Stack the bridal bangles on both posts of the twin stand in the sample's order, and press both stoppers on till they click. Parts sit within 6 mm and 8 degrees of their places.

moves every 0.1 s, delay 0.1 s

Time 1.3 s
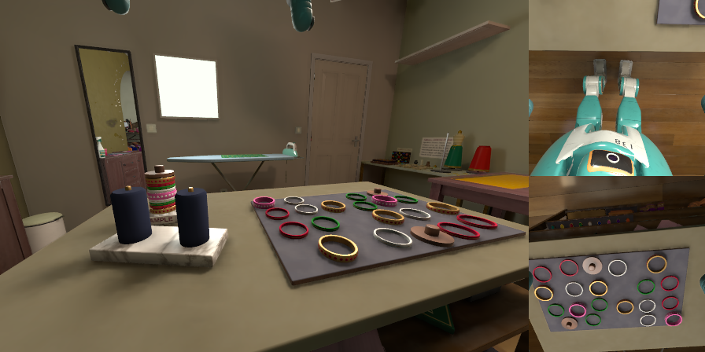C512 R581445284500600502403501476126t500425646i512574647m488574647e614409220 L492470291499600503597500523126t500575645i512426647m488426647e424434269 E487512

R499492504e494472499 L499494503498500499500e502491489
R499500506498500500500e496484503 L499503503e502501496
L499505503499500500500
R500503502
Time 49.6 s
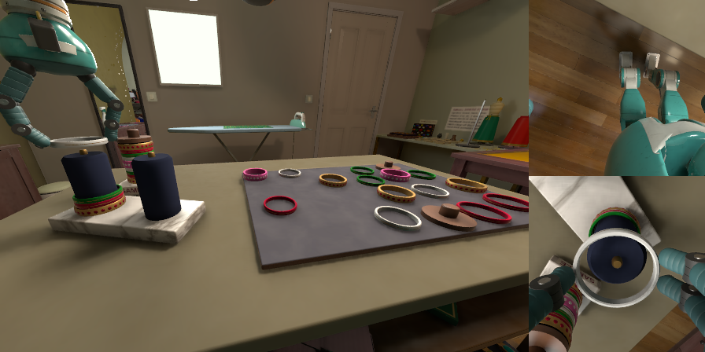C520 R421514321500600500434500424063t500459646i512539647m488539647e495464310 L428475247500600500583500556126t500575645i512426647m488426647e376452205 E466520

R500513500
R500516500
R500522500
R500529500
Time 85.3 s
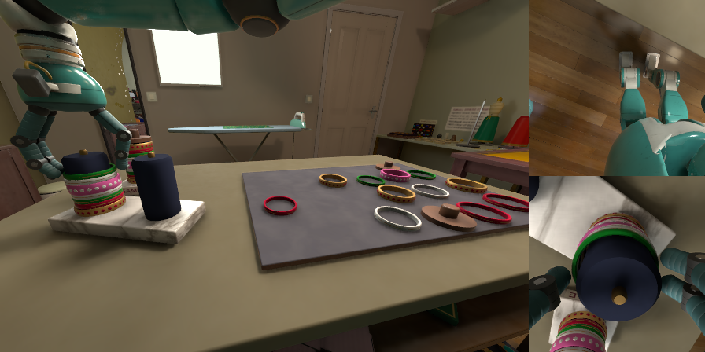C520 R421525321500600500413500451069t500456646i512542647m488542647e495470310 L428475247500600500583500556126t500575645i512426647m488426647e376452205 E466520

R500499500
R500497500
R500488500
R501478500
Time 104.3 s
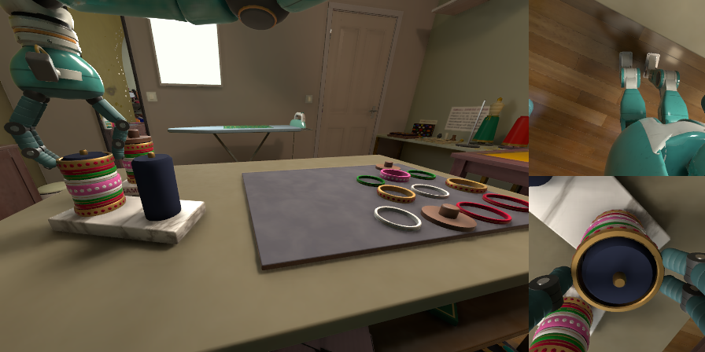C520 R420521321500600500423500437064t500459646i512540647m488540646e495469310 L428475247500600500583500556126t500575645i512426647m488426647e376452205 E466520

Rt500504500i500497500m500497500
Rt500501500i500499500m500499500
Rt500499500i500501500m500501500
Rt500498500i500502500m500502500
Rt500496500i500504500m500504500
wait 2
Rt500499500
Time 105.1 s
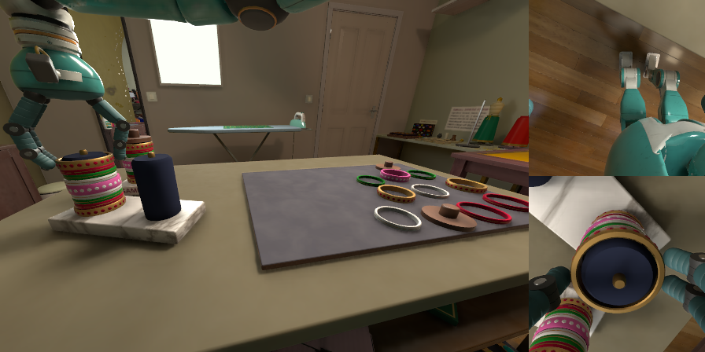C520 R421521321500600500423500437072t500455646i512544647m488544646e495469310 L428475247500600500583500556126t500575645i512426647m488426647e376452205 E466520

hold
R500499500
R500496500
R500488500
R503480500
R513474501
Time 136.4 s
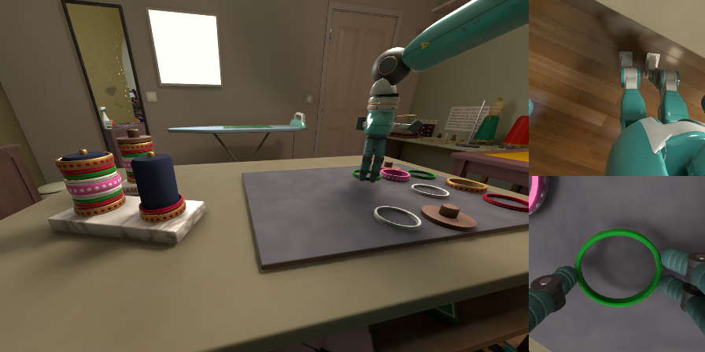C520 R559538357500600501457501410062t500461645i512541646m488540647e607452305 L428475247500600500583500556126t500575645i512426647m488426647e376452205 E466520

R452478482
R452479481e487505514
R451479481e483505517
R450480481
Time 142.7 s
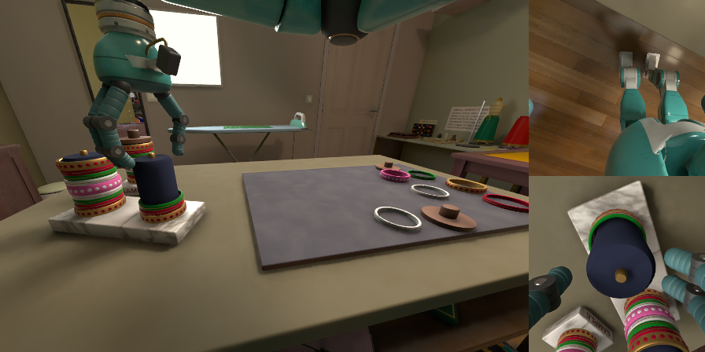C520 R453513317500600500456500410069t500457645i512543646m488543647e528463328 L428475247500600500583500556126t500575645i512426647m488426647e376452205 E466520

R541470500
R550484500e546488506
R553495499
R554503499
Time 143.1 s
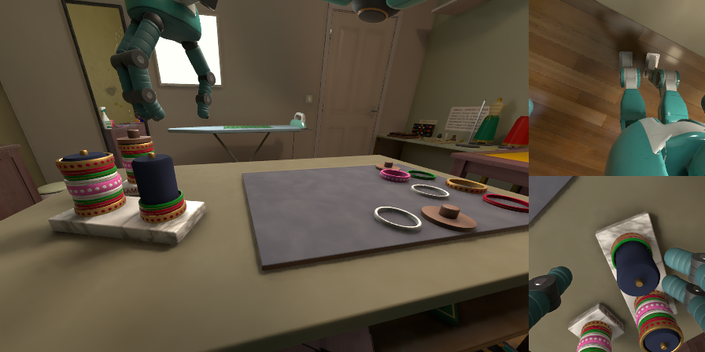C520 R471503317499600501456500410069t500457645i512543646m488543647e547458330 L428476247500600500583500556126t500575645i512426647m488426647e376452205 E466520

R553508499
R553513499
R552515500500500499500
R552516500
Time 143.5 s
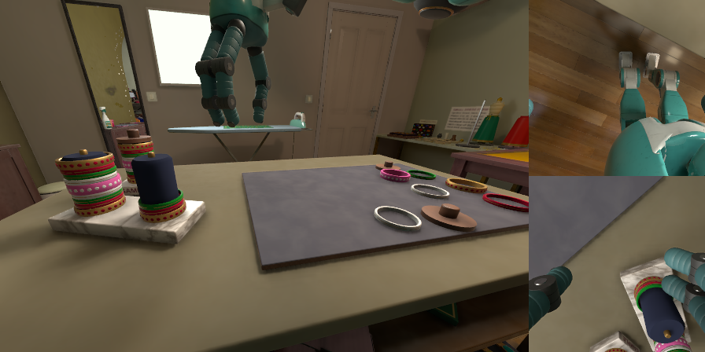C520 R494506316499600500456500410069t500457645i512543646m488543647e571458328 L428475247500600500583500556126t500575645i512426647m488426647e376452205 E466520

R551518499
R550520499
R549522500
R548523500
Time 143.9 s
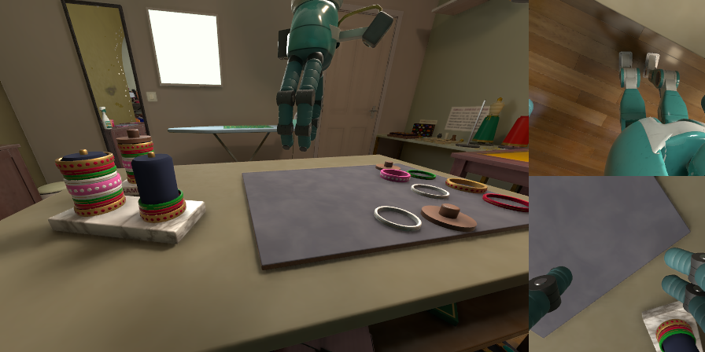C520 R516514316500600500456500410069t500457645i512543646m488543647e595455316 L428475247500600500583500556126t500575645i512426647m488426647e376452205 E466520

R548524500
R548525500
R547525500
R545526500501500500500
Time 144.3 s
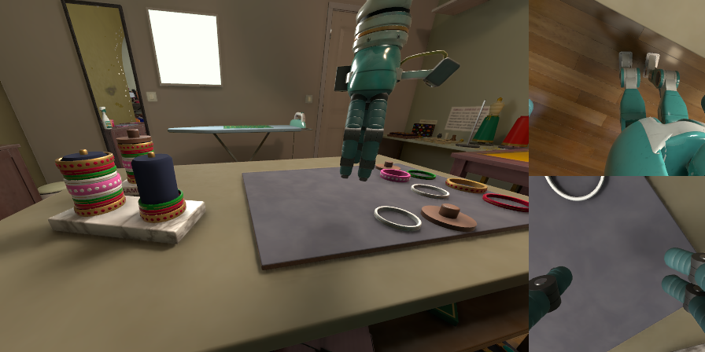C520 R537525316500600499457499410069t500457645i512543646m488543647e610446299 L428475247500600500583500556126t500575645i512426647m488426647e376452205 E466520

R542525500
R534520500
R523514500e505494487
R512508500
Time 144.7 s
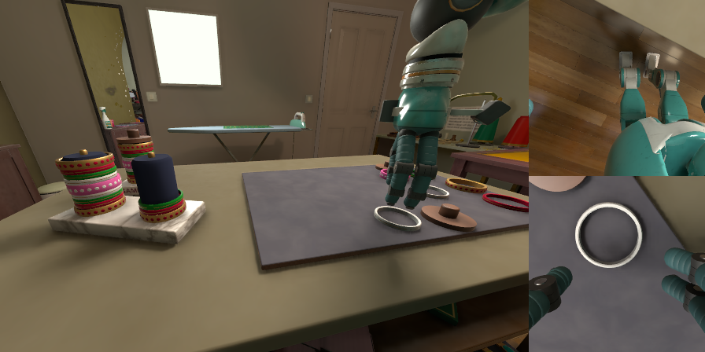C520 R554535316500600500457500410069t500457645i512543646m488543647e614439288 L428475247500600500583500556126t500575645i512426647m488426647e376452205 E466520

hold
hold
hold
hold
hold
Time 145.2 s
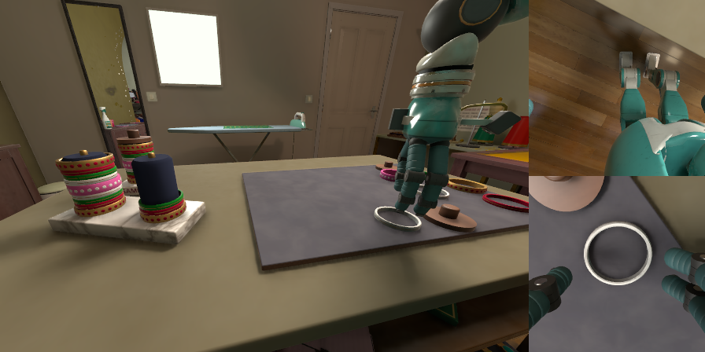C520 R556536316500600500457500410069t500457645i512543646m488543647e614439288 L428475247500600500583500556126t500575645i512426647m488426647e376452205 E466520

R498507500
R497514501
R499518501
R500517500
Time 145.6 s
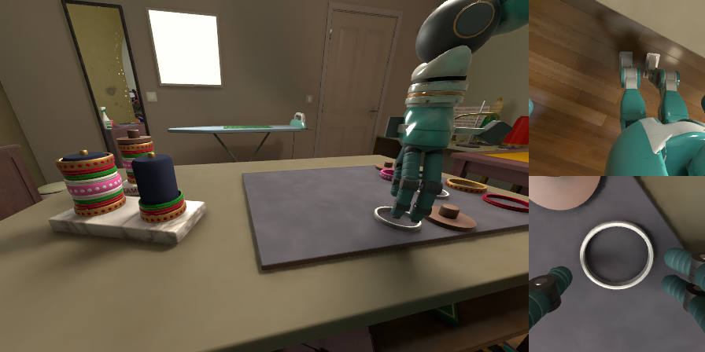C520 R555541316500600500457500410069t500457645i512543646m488543647e613441291 L428475247500600500583500556126t500575645i512426647m488426647e376452205 E466520

R500514500
R500510500
R500505500
hold
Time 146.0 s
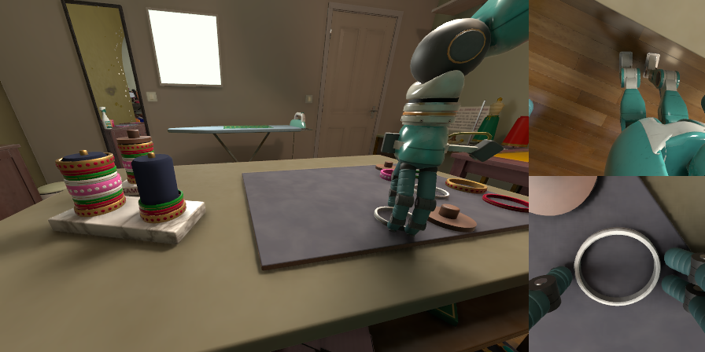C520 R555546316500600500457500410069t500457645i512543646m488543647e612443294 L428475247500600500583500556126t500575645i512426647m488426647e376452205 E466520

R500500500
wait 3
R500501501
hold
R500501500i500499500
hold
hold
Rt500505500i500495500m500495500
hold
hold
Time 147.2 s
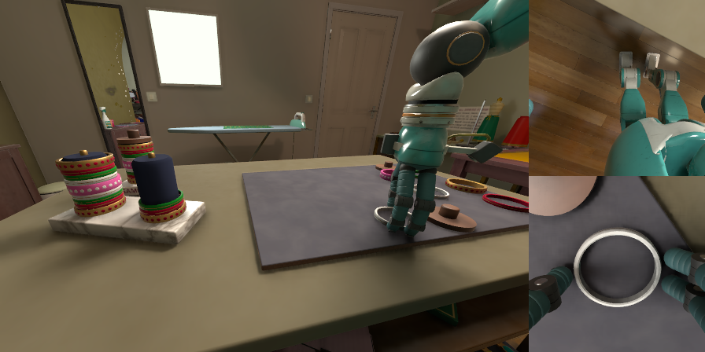C520 R555546316500600500457499410065t500459645i512541646m488541647e612444294 L428475247500600500583500556126t500575645i512426647m488426647e376452205 E466520

Rt500505500i500495500m500495500
Rt500505500i500495500m500495500
Rt500501500
Rt500502500i500499500m500499500
hold
hold
R500500500
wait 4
R500499500
R500498500
R497494500
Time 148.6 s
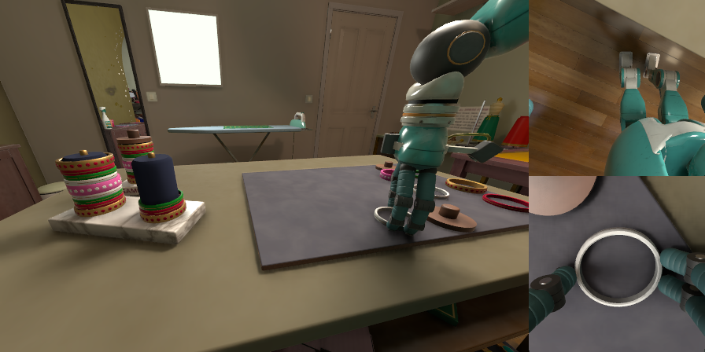C520 R555545316500600500457500410062t500460646i512540647m488540647e612443294 L428475247500600500583500556126t500575645i512426647m488426647e376452205 E466520

R492488500
R481482500
R468478500
R458477500
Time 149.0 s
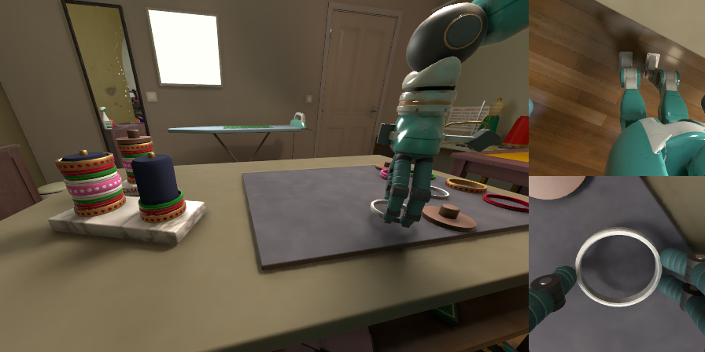C520 R549539316500600500457500410062t500460646i512540647m488540647e611445297 L428475247500600500583500556126t500575645i512426647m488426647e376452205 E466520

R454477500
R452477500
R452478500
R452479500499500500500e460520537
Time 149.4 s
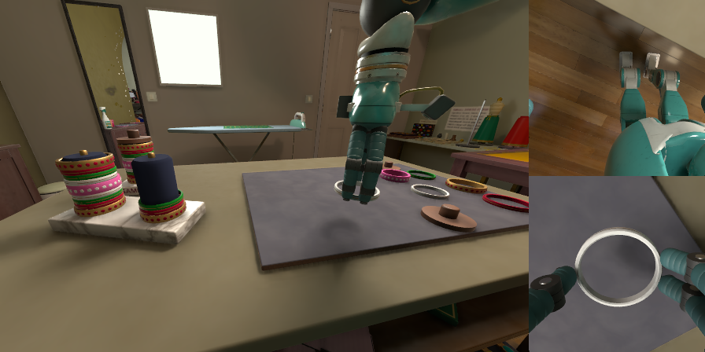C520 R529529316500600500457500410062t500460646i512540647m488540647e600456312 L428475247500600500583500556126t500575645i512426647m488426647e376452205 E466520

R452479500e456515533
R451480500e451513530
R451482500e449512526
R450482501e448507521
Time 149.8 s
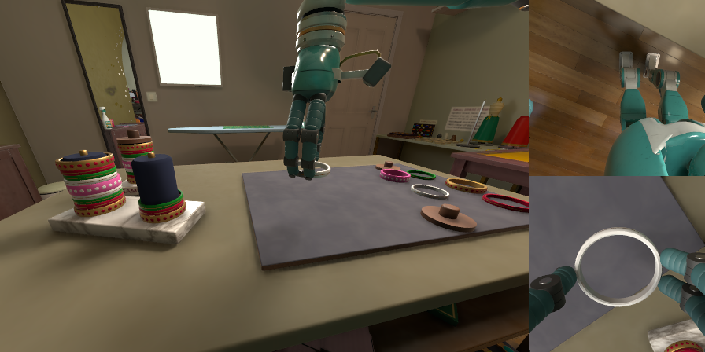C520 R508521316500600500457500410062t500460646i512540647m488540647e580462325 L428476247500600500583500556126t500575645i512426647m488426647e376453205 E466520

R450482501e448503516
R450486500e446502512
R449486501
R448488501
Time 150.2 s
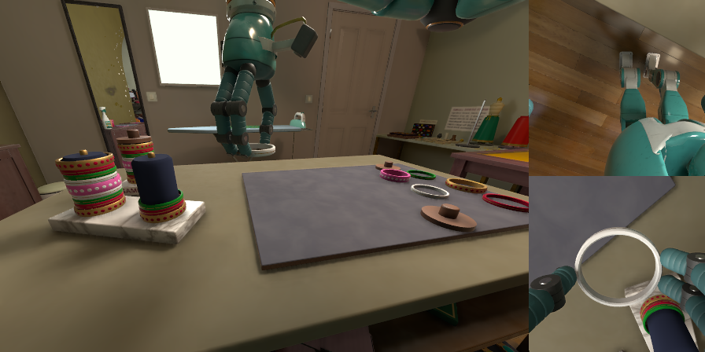C520 R486513316500600500456500410062t500460646i512540647m488540647e557462331 L428475247500600500583500556126t500575645i512426647m488426647e376452205 E466520

R448490500
R448494500
R449499501
R457505501
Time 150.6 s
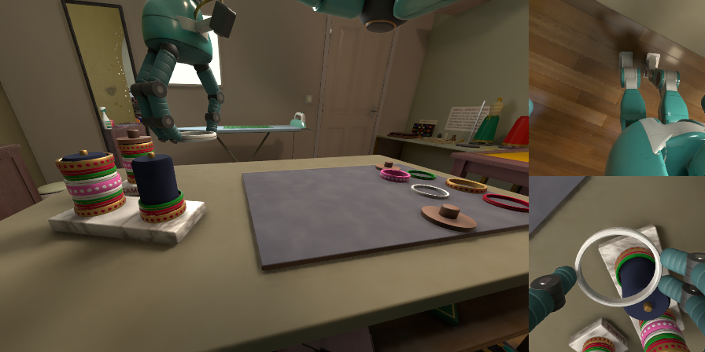C520 R463510316501600500456501410062t500460646i512540647m488540647e534463329 L428475247500600500583500556126t500575645i512426647m488426647e376452205 E466520

R469508500500500501500
R482508500
hold
hold
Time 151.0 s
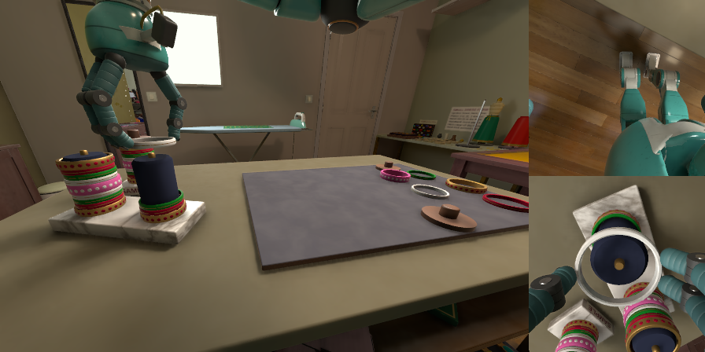C520 R452513316500600500456500410062t500460646i512540647m488540647e526464327 L428475247500600500583500556126t500575645i512426647m488426647e376452205 E466520

hold
R500505501
R499510502
R499512501
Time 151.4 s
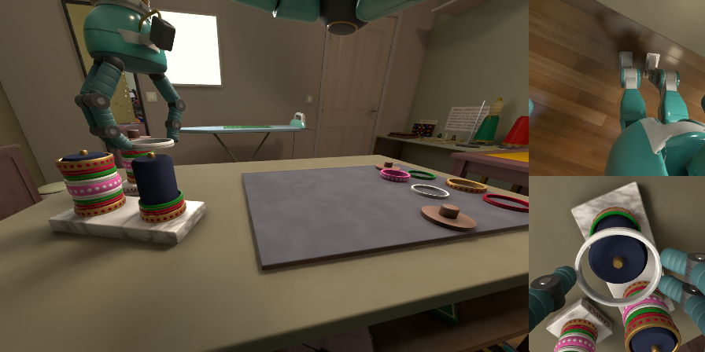C520 R452514317500600500456500410062t500460646i512540647m488540647e526465328 L428475247500600500583500556126t500575645i512426647m488426647e376452205 E466520

R500513500
R500517500
R500522500
R500529500
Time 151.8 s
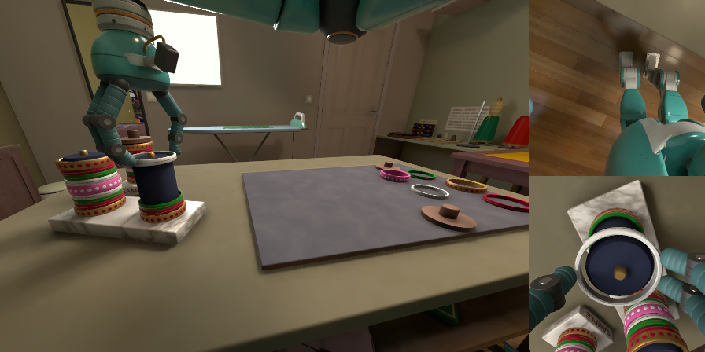C520 R451521317500600500456500410062t500460646i512540647m488540647e526469328 L428475247500600500583500556126t500575645i512426647m488426647e376452205 E466520

R500533500
R500528501
R500520500
R500510500
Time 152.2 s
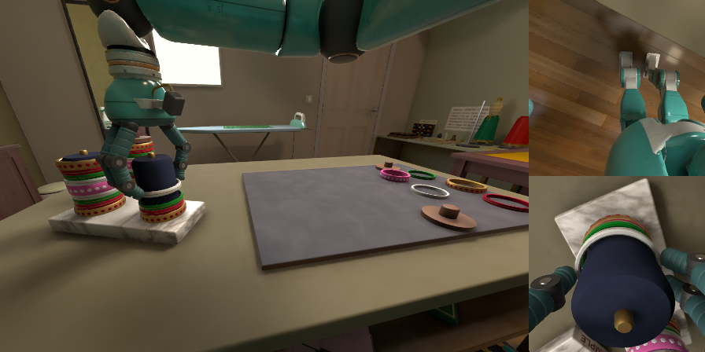C520 R451533317500600500457500410062t500460646i512540647m488540647e526475328 L428475247500600500583500556126t500575645i512426647m488426647e376452205 E466520

R500503500
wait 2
Rt500501500
R500500500t500499500i500500501m500499500
Rt500498500i500502500m500502500
Rt500497500i500503500m500503500
Rt500496500i500504500m500505500
Rt500496500i500503500m500503500
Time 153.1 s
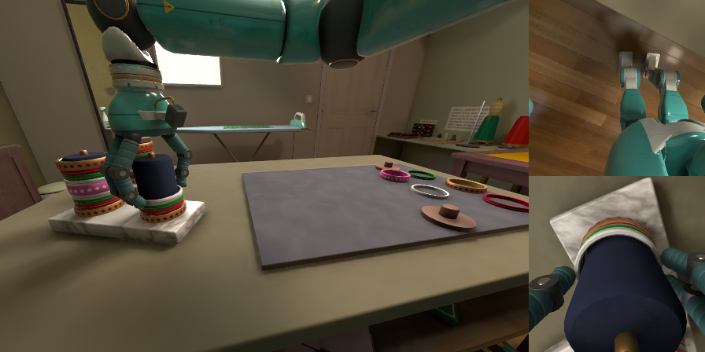C520 R451534317500600500457500410069t500457646i512543647m488543647e526475328 L428475247500600500583500556126t500575645i512426647m488426647e376452205 E466520

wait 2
R500499500
hold
R500499500
R500499500
R500493500
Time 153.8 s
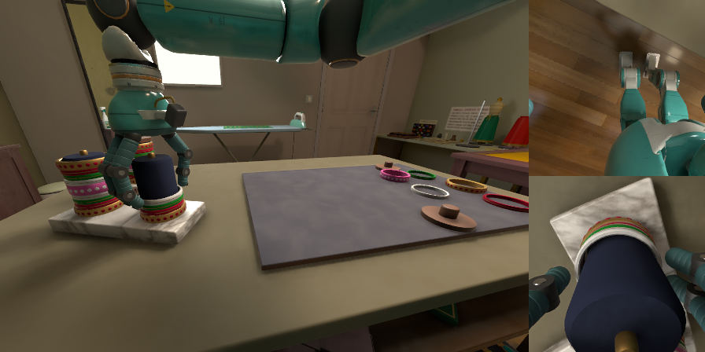C520 R451534317500600500457500410072t500455646i512544647m488544647e526475328 L428475247500600500583500556126t500575645i512426647m488426647e376452205 E466520

R500484500
R500472500
R500459500499501500500
R503450501500502500500
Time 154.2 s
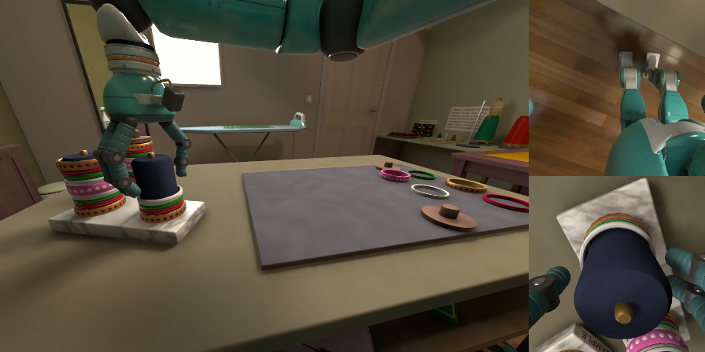C520 R451525317500600500456500410072t500455646i512544647m488544647e526469328 L428475247500600500583500556126t500575645i512426647m488426647e376452205 E466520

R507447502500503499500
R515450505500504499500
R525455509500504500500e522473502
R535464512500504500500e536471503
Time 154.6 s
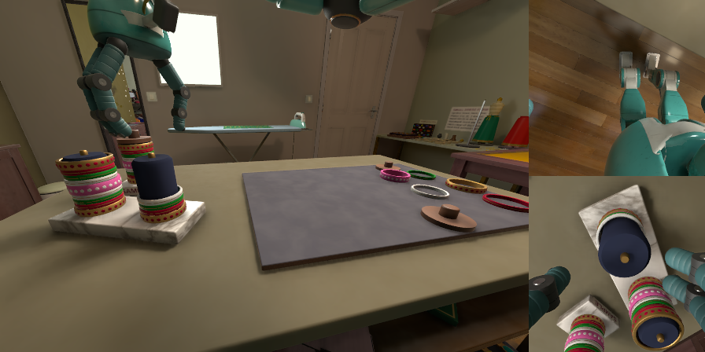C520 R456503319500600500452500412072t500455646i512544647m488544647e531458328 L428475247500600500583500556126t500575645i512426647m488426647e376452205 E466520

R544476515500504500500e543477503
R549487517499504499500
R550494518500504500500
R550501518500504500500
